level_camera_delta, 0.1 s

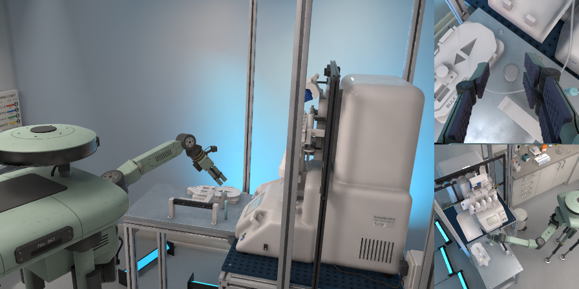R 18 631 1611, 59 77 26, 40 0 -92, 44. Base. Camera 785, 0 28 96, 100 -2 0

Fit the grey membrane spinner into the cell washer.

R499505498500500500500
